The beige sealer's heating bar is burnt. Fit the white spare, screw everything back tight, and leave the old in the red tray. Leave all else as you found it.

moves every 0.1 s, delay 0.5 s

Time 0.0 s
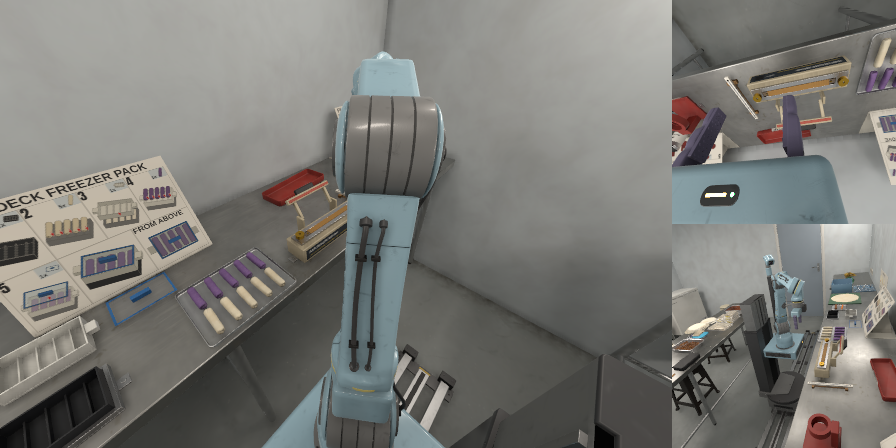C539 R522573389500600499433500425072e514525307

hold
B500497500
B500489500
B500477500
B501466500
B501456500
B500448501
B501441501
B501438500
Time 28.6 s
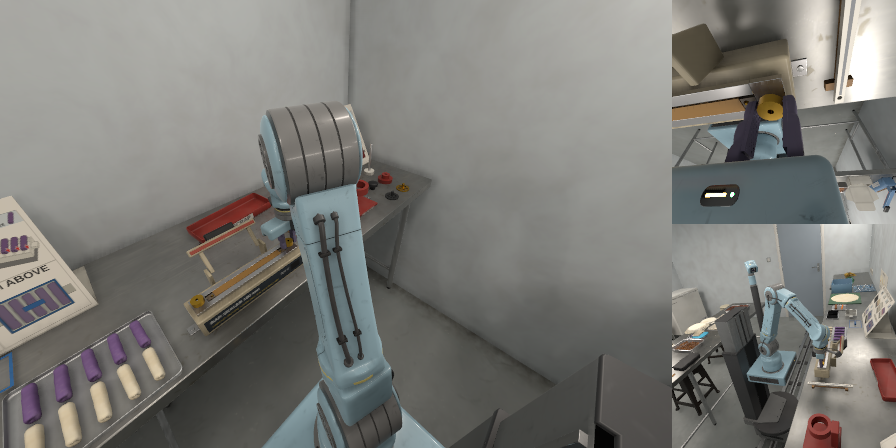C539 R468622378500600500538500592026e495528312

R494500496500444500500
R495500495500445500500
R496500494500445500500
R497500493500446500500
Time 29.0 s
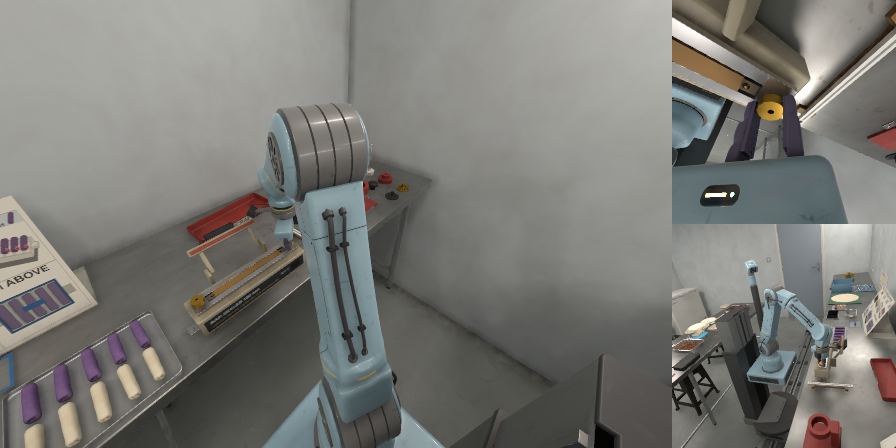C539 R465621378500600500469500595026e497528314

R498500493500447500500
R500500493500447500500
R501500493500446500500e510498499
R503501493500448499500e511499500
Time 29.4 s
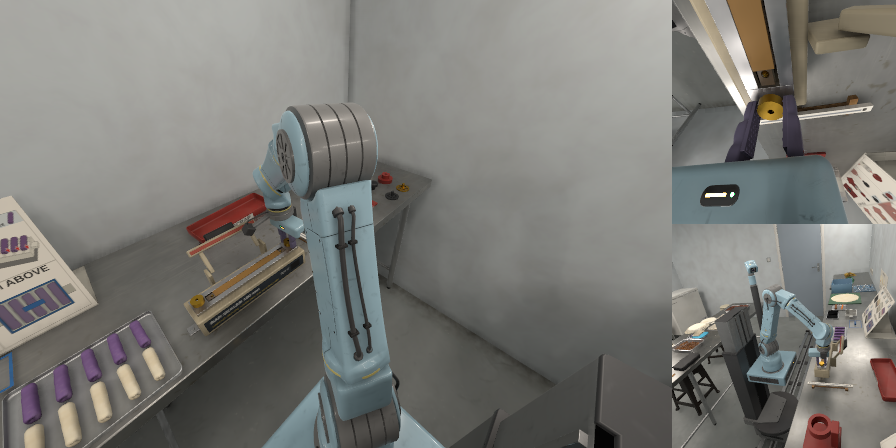C539 R463621376500600500405500532026e499528315

R504501494500447499500
R505501495500449500500
R506501496500449500500
R506501497500449499500
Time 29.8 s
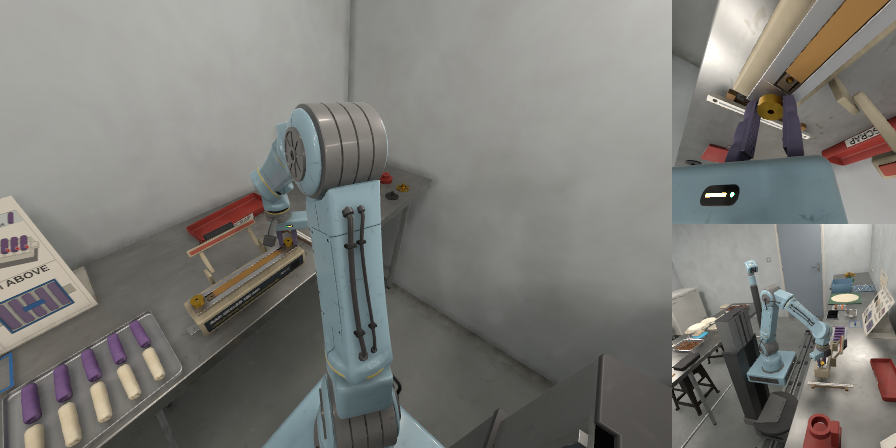C539 R463621374500600500407500464026e502528315

R506501498500450499500
R507501499500449500500
R507501500500450500500e512501504
R507501502500448499500
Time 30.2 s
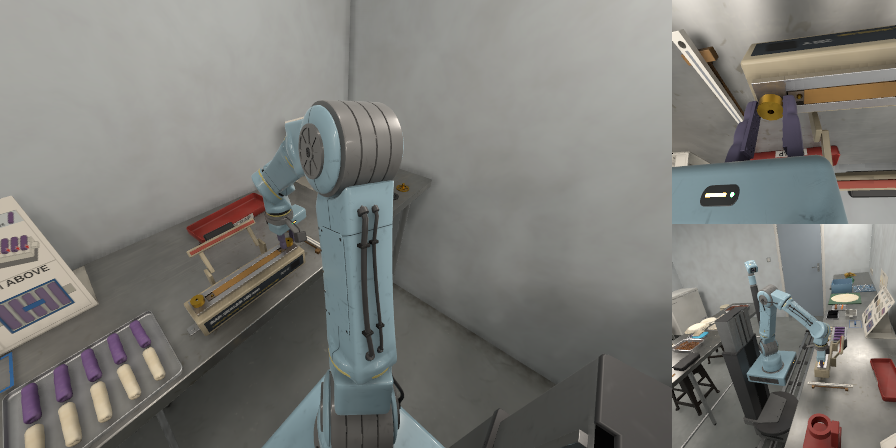C539 R465621372500600500460500409026e506527315

R506501503500448500500
R505501504500452500500
R503501503500463499500
R502502502500477500510
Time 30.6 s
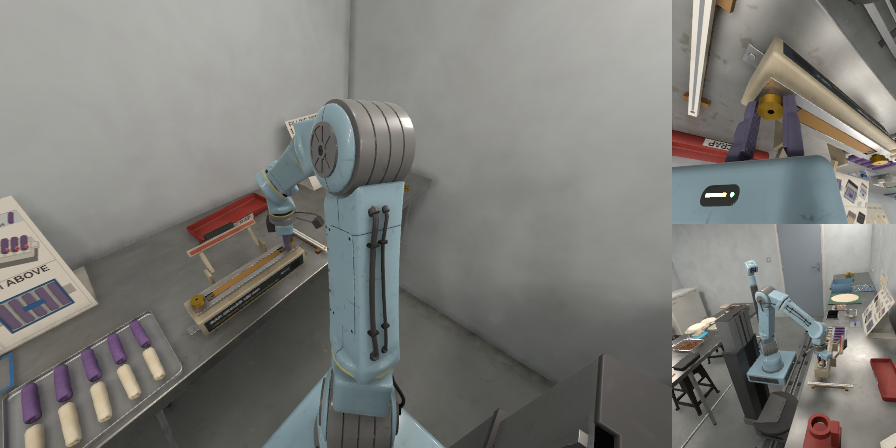C539 R467621372500600500534500406026e510528315

R501502501500489500509
hold
hold
hold
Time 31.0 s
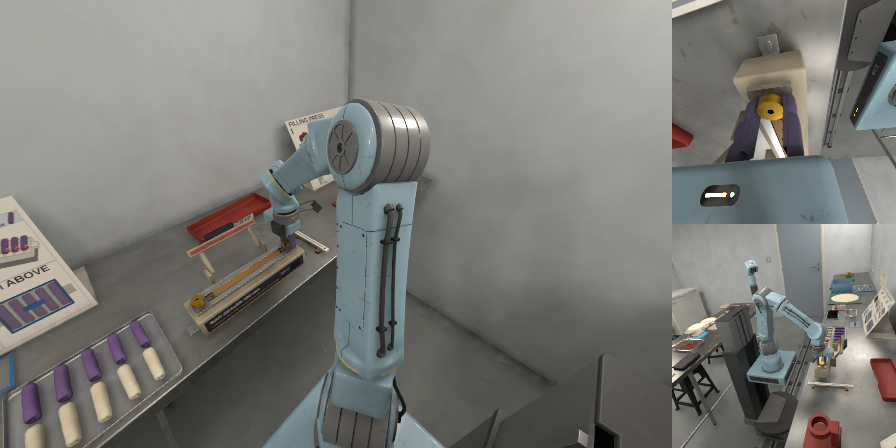C539 R469621373500600500585500448026e514529318

hold
hold
hold
R499500500
hold
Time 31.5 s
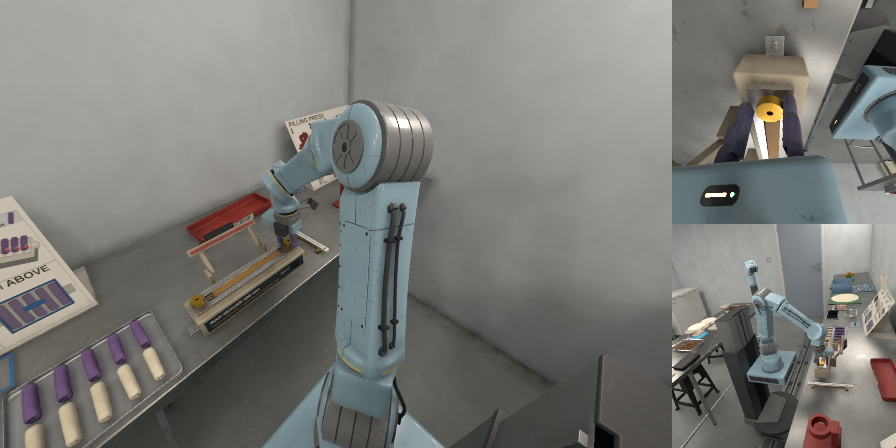C539 R469621373500600500590500456036e514529318

hold
R500500497500516500500
R499500495500532500500
R497499494500542500500
R496499496500548500500
R494500496500551500500
R493500498501550501500
R492500499501551500500
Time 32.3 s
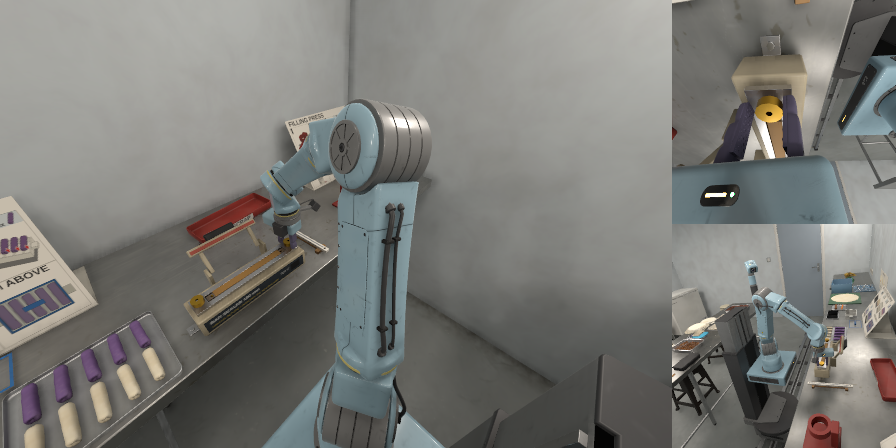C539 R469622372500600500573500431036e513528317

R493499501500551500500
R493500502500550500500
R494500503500550500500e495501503
R494500504500550500500
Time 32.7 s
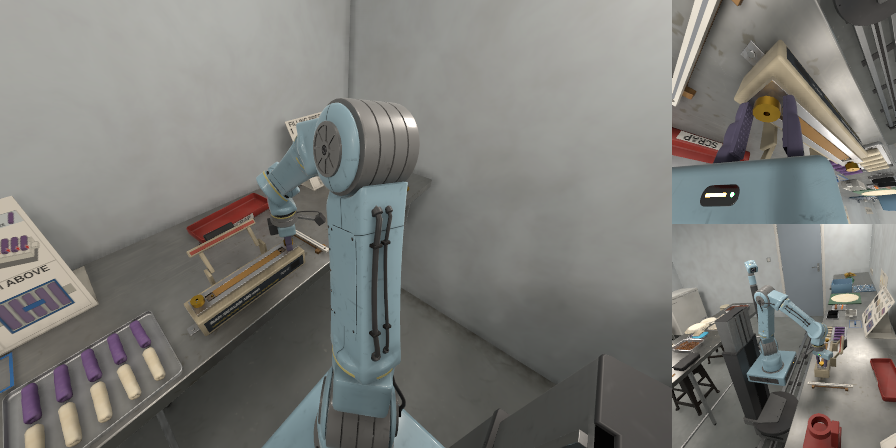C539 R467621371500600500506500400036e508527314

R495500506500552501500
R495500507500552501500
R497500508500553500500
R499500508500553500500
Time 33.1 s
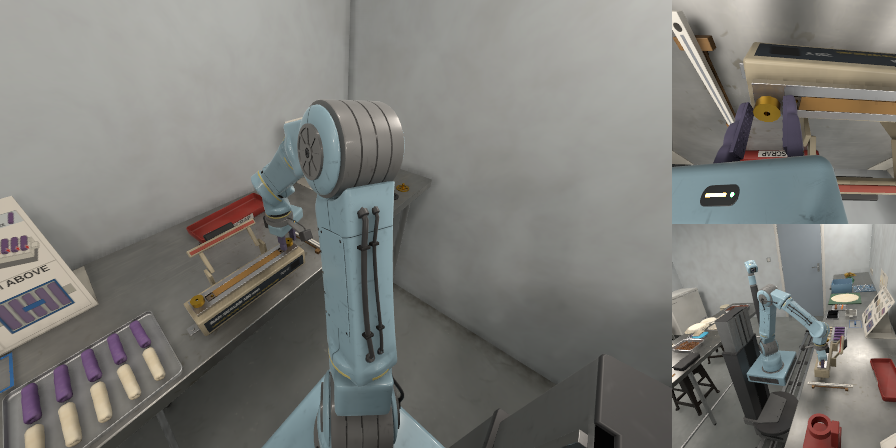C539 R464621371500600500443500418036e505527314

R501499507500554500500
R503500507500555501500
R503500508500556501500
R505500507500555500500
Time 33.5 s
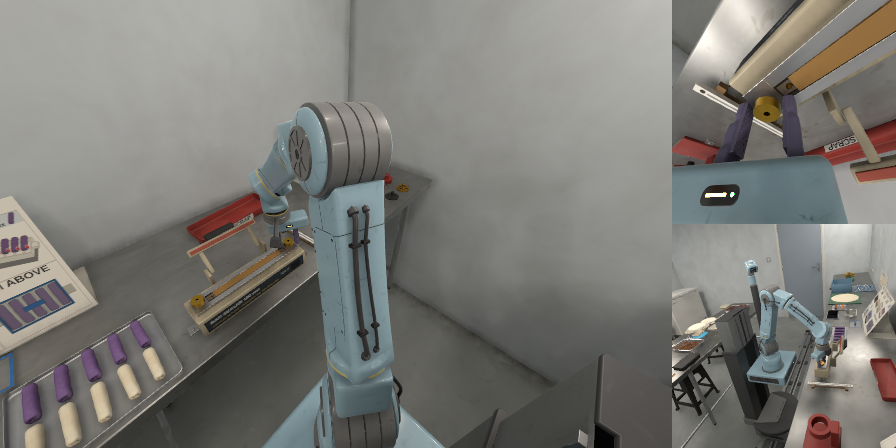C539 R462622375500600500400500492036e501528315

R506500505499556500500
R507500503500556501500
R508500502500555500500
R508500500500555500500e499499497
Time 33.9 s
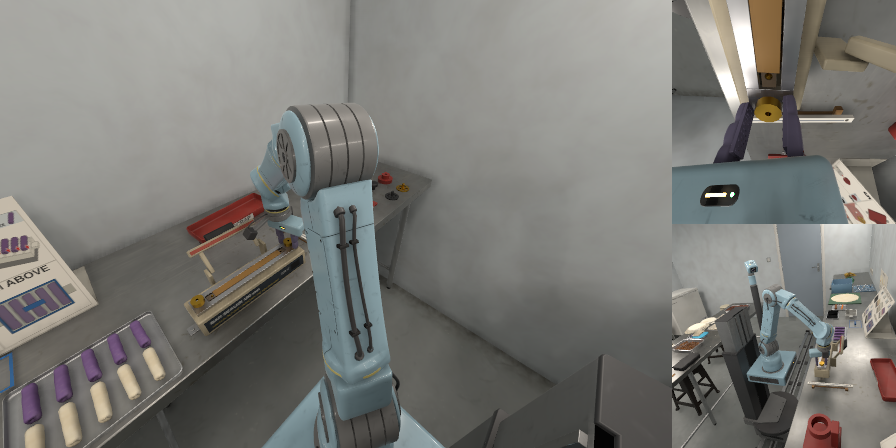C539 R463621377500600500419500559036e498528315

R508500499500555501500
R508500498500554501500
R506499496500554500500
R504500495500545500500
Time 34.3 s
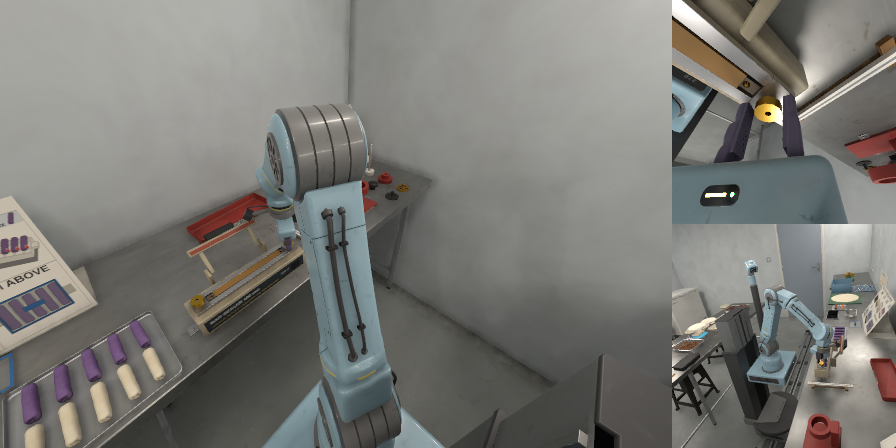C539 R466622379501600500501500600036e495529314

R501500494500534501465
R500500496500520500500
hold
hold
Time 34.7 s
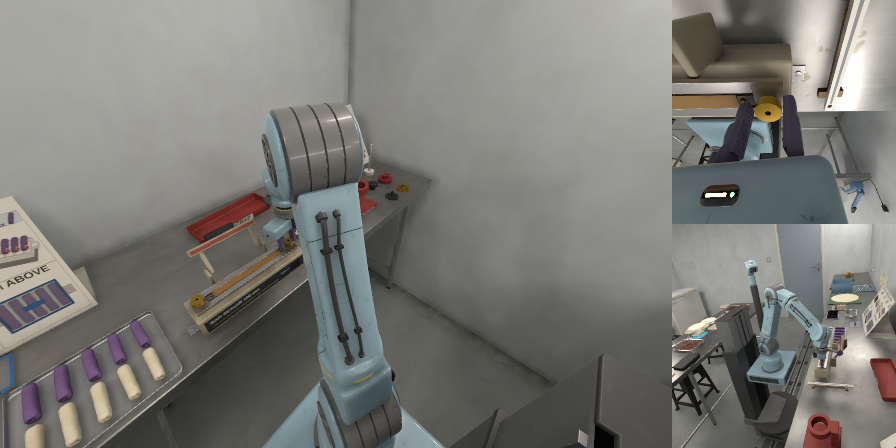C539 R469622378500600500565500576036e494528312

hold
hold
R499500500500499500500
R499500501500487500500
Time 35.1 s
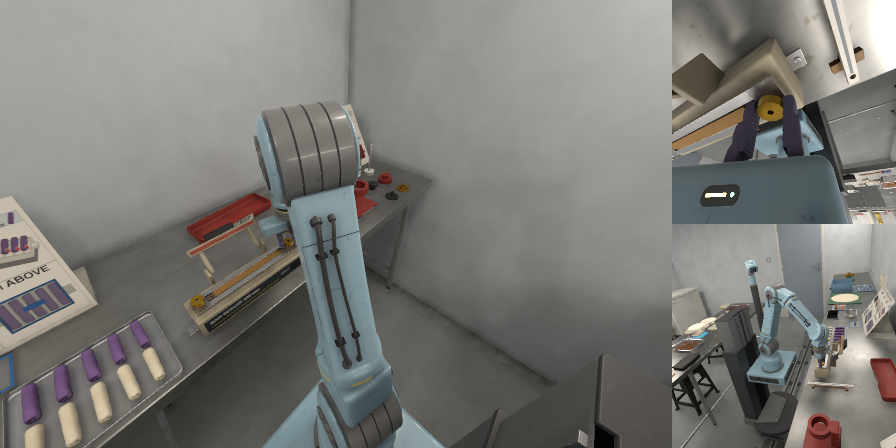C539 R469622377500600500587500550027e493527310

R498500502500472500500
R496500503500459500500
R495500503500451500500
R494500502500447500500
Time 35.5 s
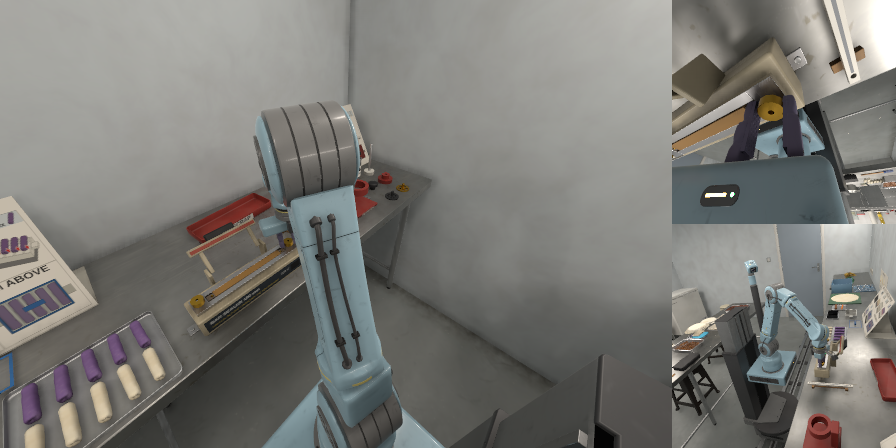C539 R469622377500600500585500552026e493527310

R494500501500448499500
R493500500500447499500e507501505
R493500499500445500500
R493500497500445500500
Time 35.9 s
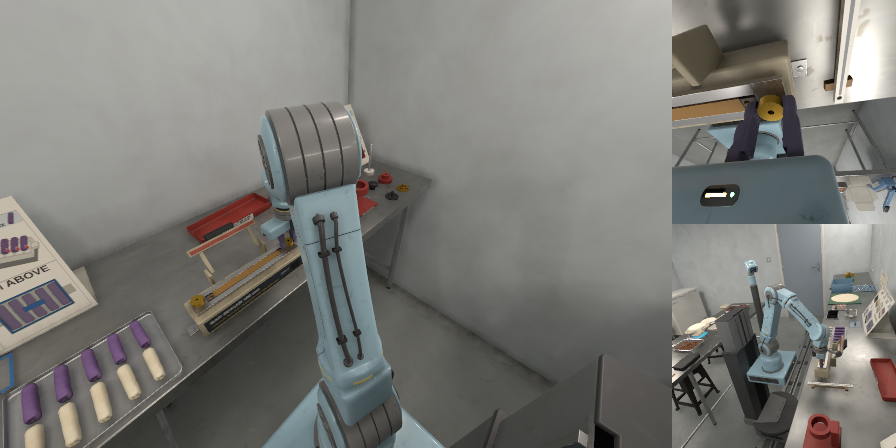C539 R468621378500600500537500593026e494528312

R494500496501444500500
R495500495500444500500
R496500494500446500500
R497500494500447500500
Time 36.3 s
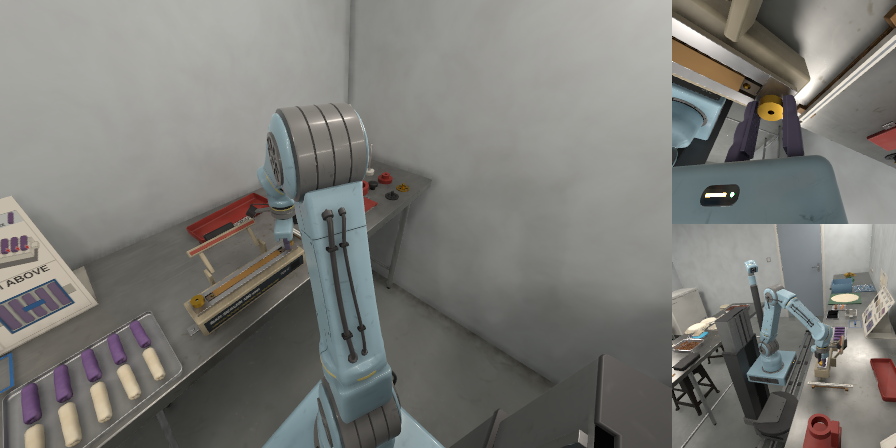C539 R465621378500600500459500591026e497528314

R498500493500446500500
R499500493500447500500
R501500493500447500500e510499500
R502501494500446500500e511499500
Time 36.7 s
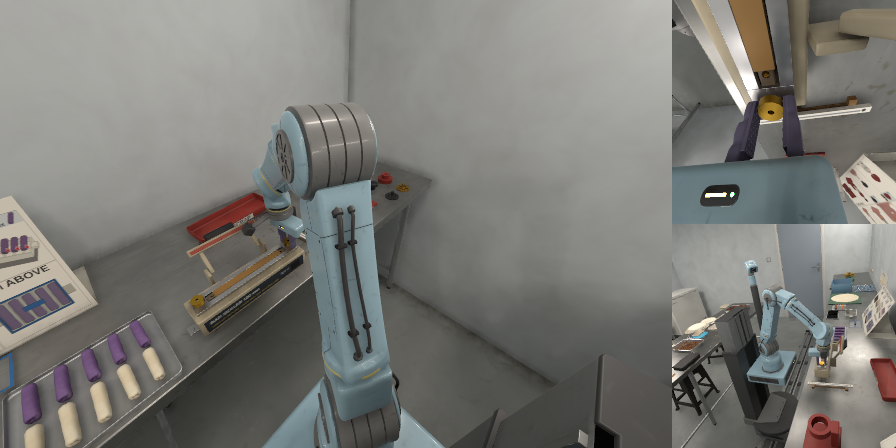C539 R463621376500600500405500532026e499528315

R503501494500447500500e509499500
R504501495500448500500e508499499
R504501496500450500500e508499499
R505501497500449500500e509500500
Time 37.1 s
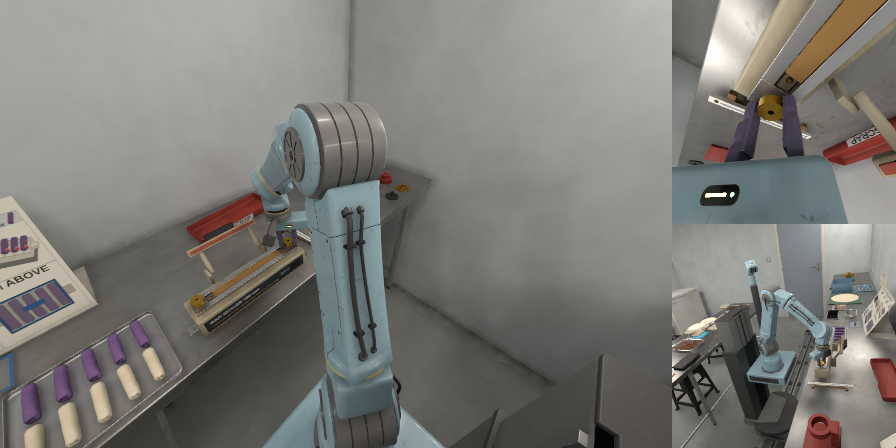C539 R463621374500600500407500464026e502528314

R505501498500449500500e509500501
R505501499500449500500e509500502
R505501500500450500500e509501503
R505501501500449500500e510502505
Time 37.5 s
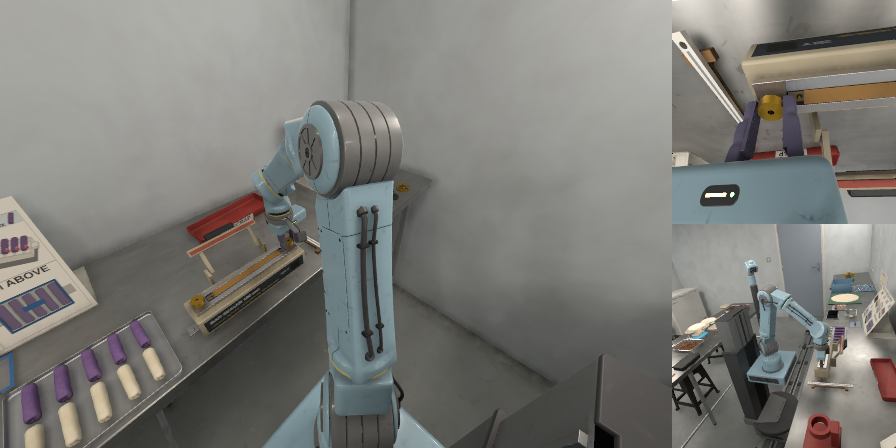C539 R465621372500600500468500405026e506527314

R505501503500448500500e511503507
R504500503500453500500e510503507
R502498503500462500500
R501497502500476500500
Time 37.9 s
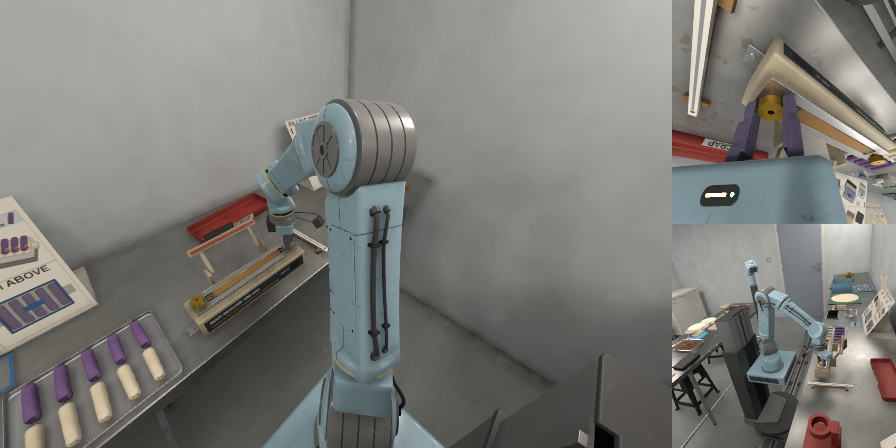C539 R467621372500600499533500406026e509528315

R500498500500489500500
R500499500500497500500
hold
hold
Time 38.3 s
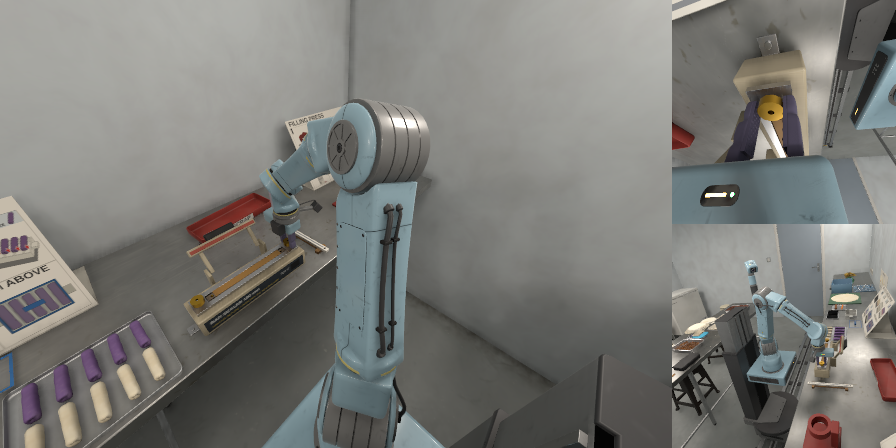C539 R469621373500600500585500448026e514529318

R500493500
R499486501500503500500
R494484506500516500500
R489487514500530500500
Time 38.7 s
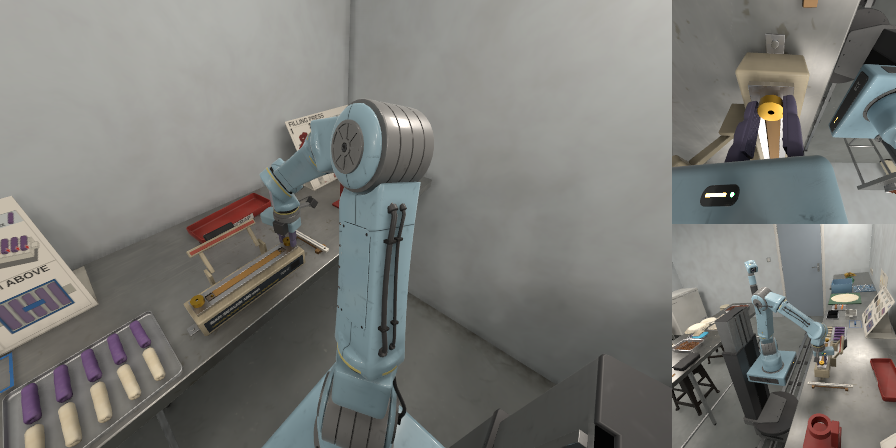C539 R469620373500600500590500457026e514529318

R485493519500541500500
R483497521500547500500
R483500522500548500500
R483501523501549500500
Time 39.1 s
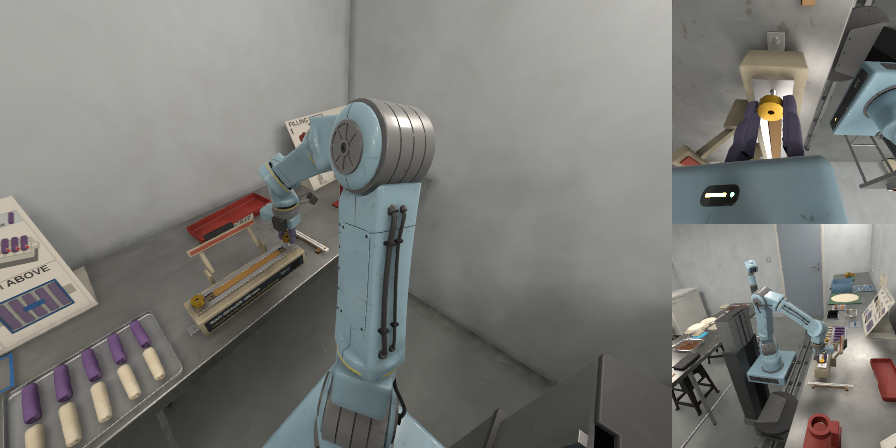C539 R468615375500600500585500448026e513528316

R483501522501549500500
R482501522501549500500
R482500521500549500500
R481501521500550500500e483512517
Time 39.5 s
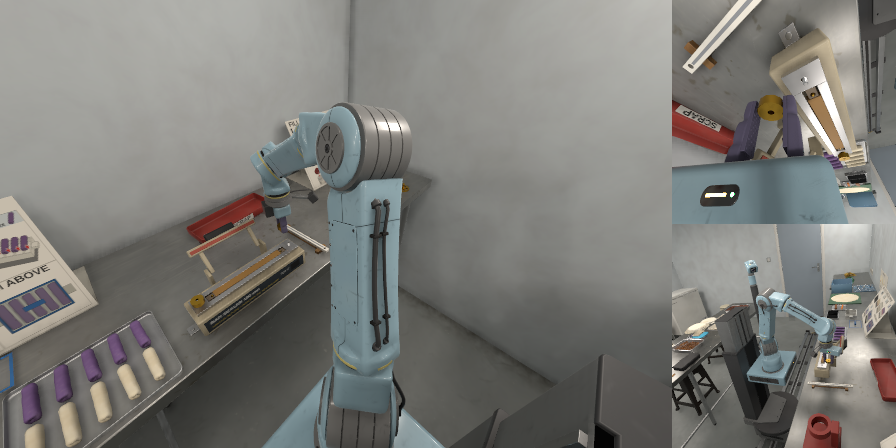C539 R461614383500600499535499406026e508531323

R481501520500549500500
R480501519501549501500
R477500516501550501500
R475500513500550500500
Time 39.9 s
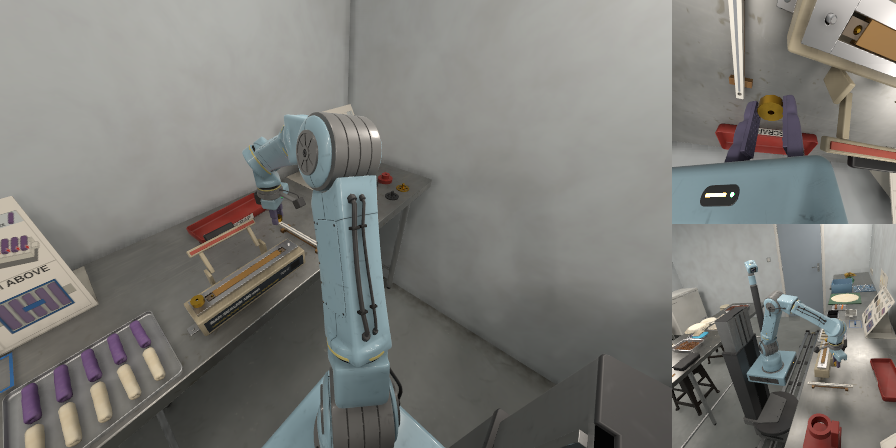C539 R453614394500600500454500411026e499535330

R473501510500549500500
R471505507500548500500
R472516505500545501500
R475530505500539501500
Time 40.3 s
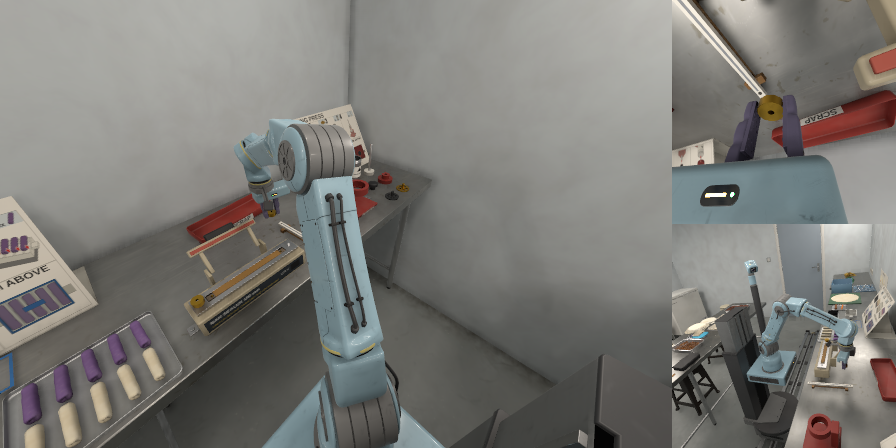C539 R443615401500600500406500465026e491541336

R486540503500524500500
R495543501500510500500
R500535500
R500522500e500507507
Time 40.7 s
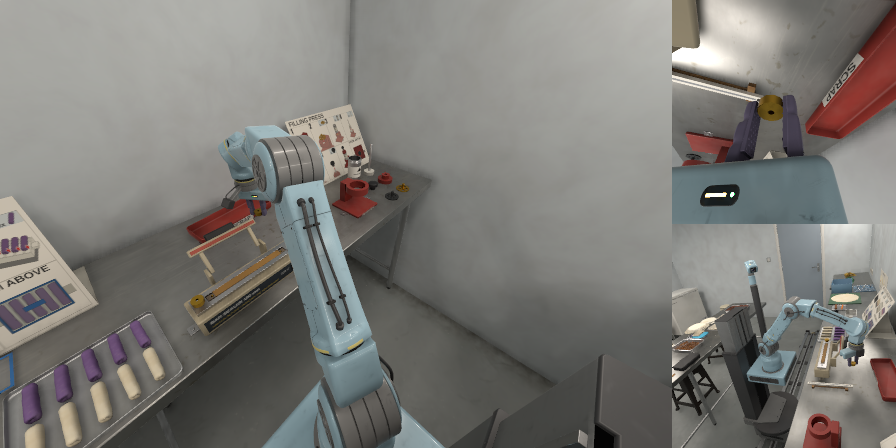C539 R431620404500600500405500533026e479547338

R500513500e501505505
R500508500e500503503
R500504500
hold
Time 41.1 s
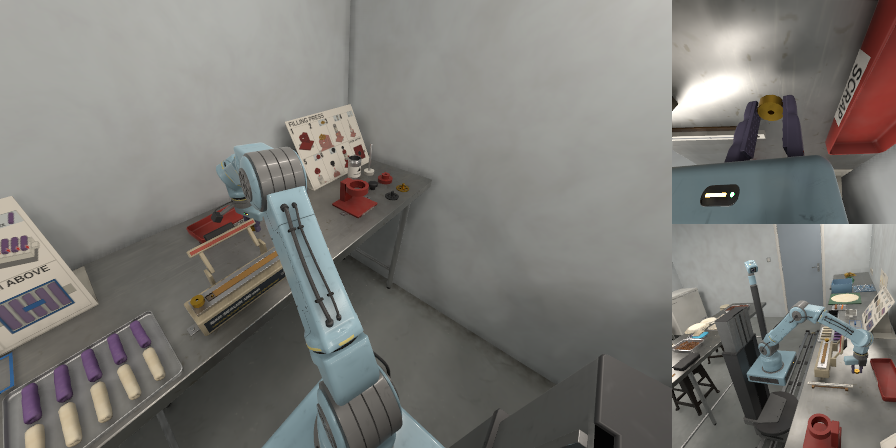C539 R429636404500600500412500547026e473552342

hold
R500500500500500500513
hold
hold
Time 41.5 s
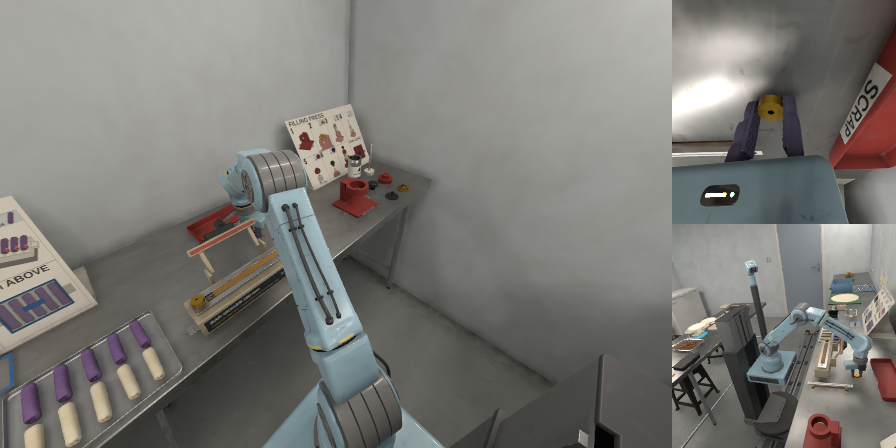C539 R429639404500600500411500547026e473554344

hold
hold
hold
R499495501
R498487501
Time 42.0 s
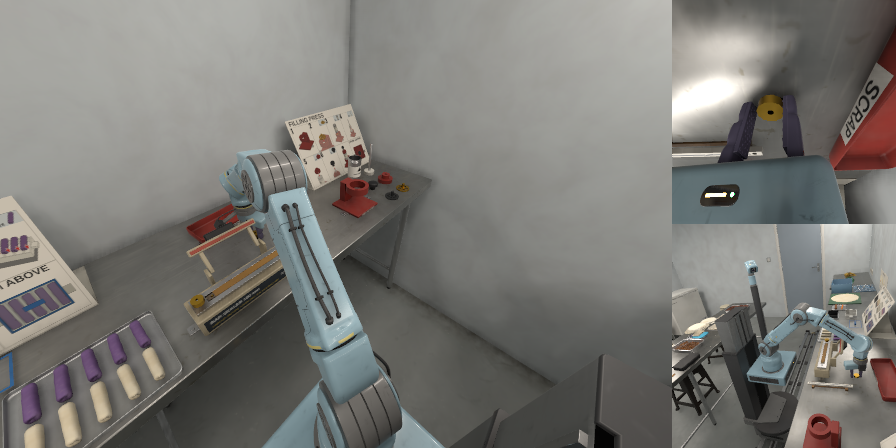C539 R429639404500600500412500547040e473554344

R498472501
R499459500
R500450499
R500448497500501500500
R499446491500505500500
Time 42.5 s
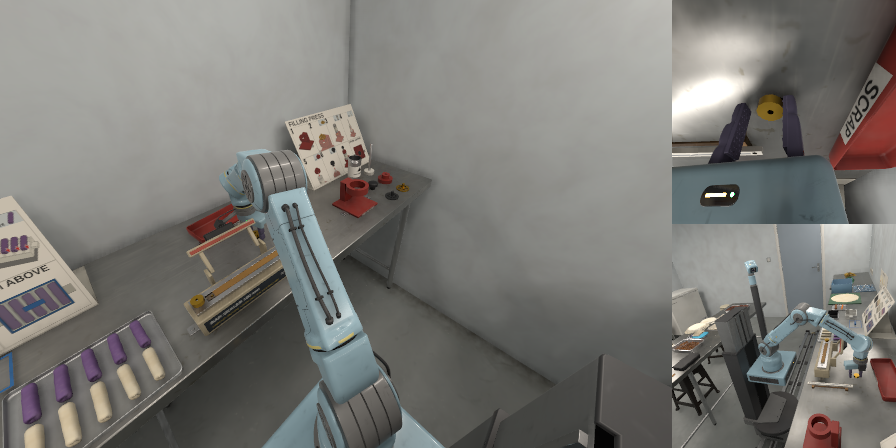C539 R428636405500600500412500547040e473553343

R499450482500510500500
R499459469500518500500
R498470458500524500500
R498483450499528500500
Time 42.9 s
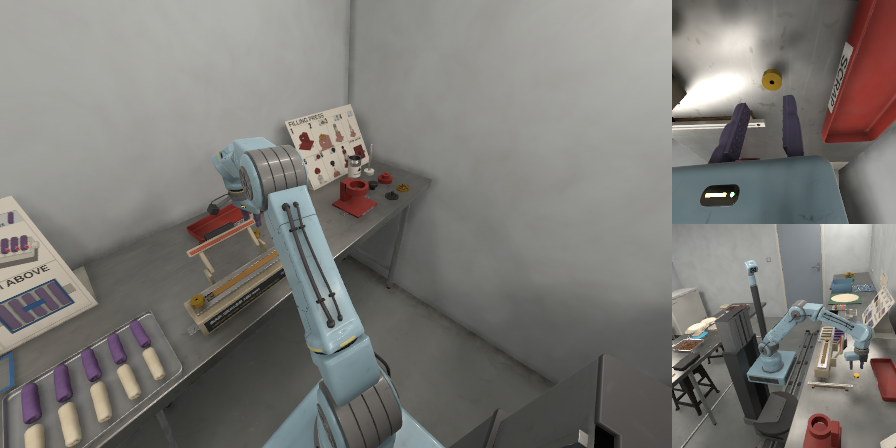C539 R428616404500600500412500547040e475548338

R498493447499531500500
R498500446500531500500
R498505444500531500500
R499509445499532500500
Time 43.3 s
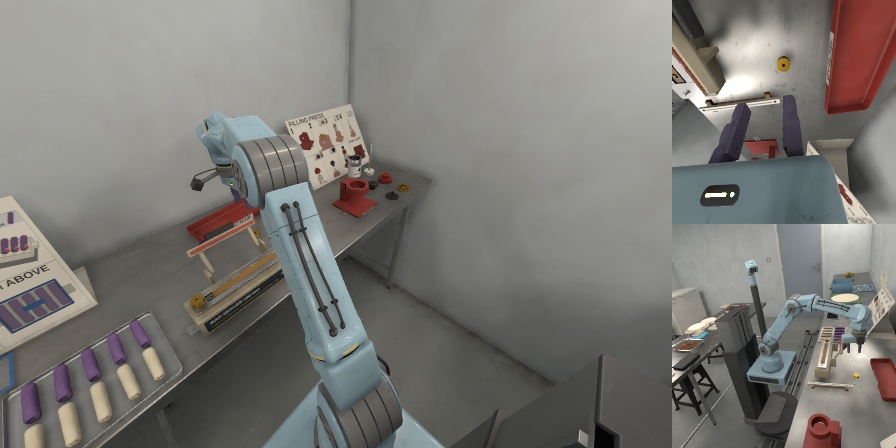C539 R428599395500600500423500564040e477539326

R498512447499531500500
R497516446499531501500
R498519447499530500500
R499519451499529500500
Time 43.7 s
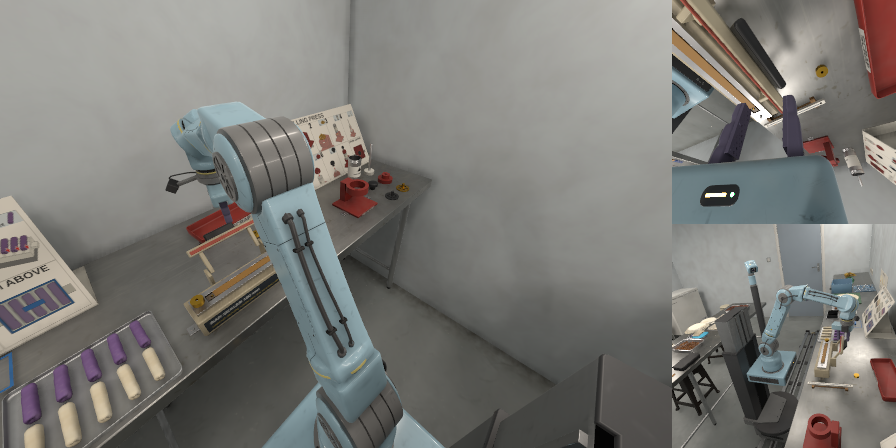C539 R427597372500600501458499591040e482530309

R498517456500526500500
R498512467500519500500
R499508478500512500500
R500504491499506500500
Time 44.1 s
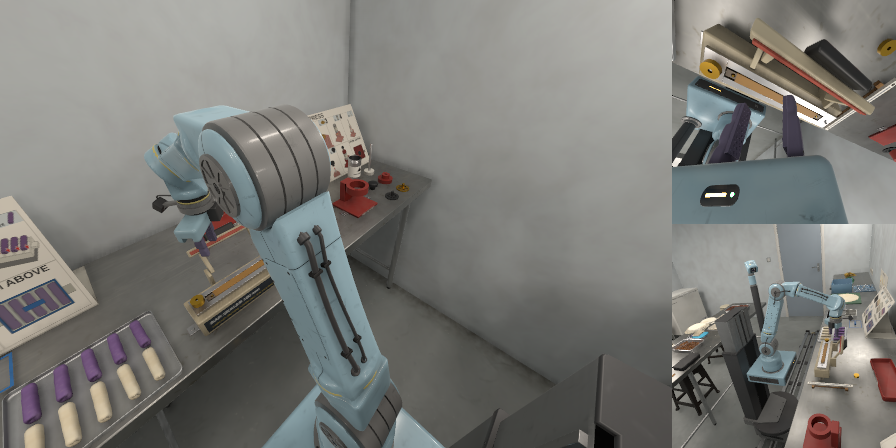C539 R426603348500600500503500600040e487525297

hold
hold
hold
hold
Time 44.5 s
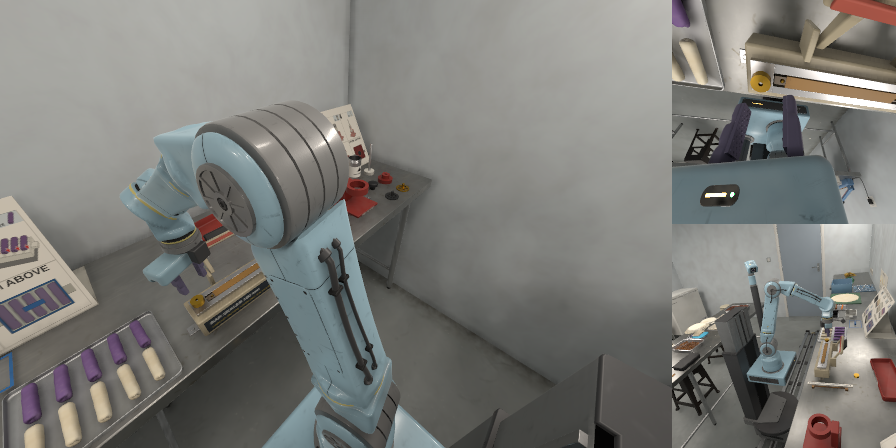C539 R426609331501600501536499593040e490524291

hold
hold
R499504500
R498510500
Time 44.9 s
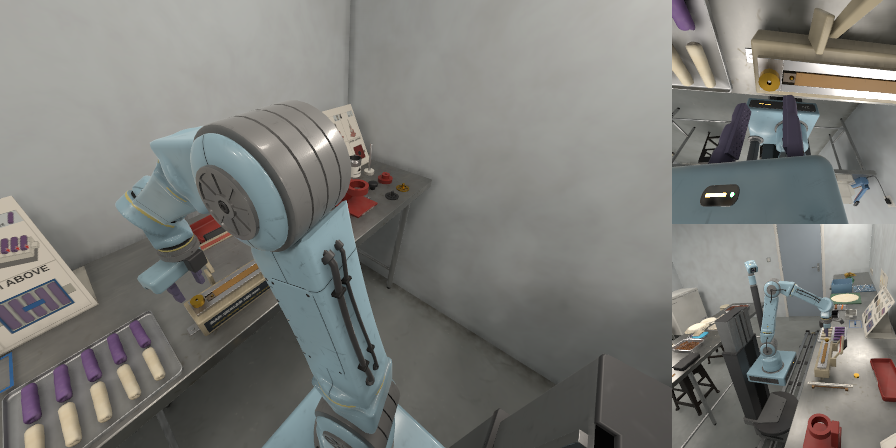C539 R426610330501600500539500592040e489524291

R498518500501500501500
R498524500
R499523500500500500500
R499518499
R499510498
R499505497
R499502498
